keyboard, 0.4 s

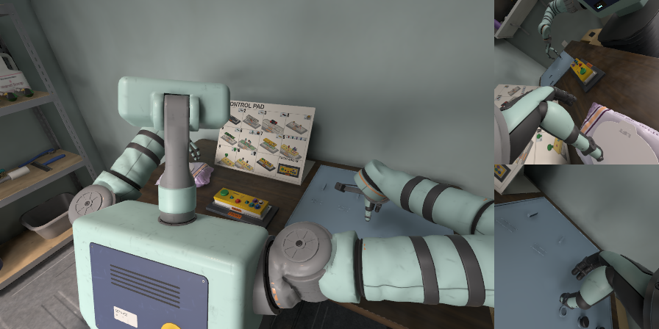R 306 513 531, -1 100 0, 64 0 77, 37, tips 13 14 104, 18 64 105, 3 64 106. L -284 463 864, 0 100 0, -88 0 47, 81, tips 13 10 103, 18 -89 104, 3 -90 105. Base. Camera 1342, -5 52 85, 100 9 0

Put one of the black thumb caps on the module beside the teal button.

R> d62 f19 s57
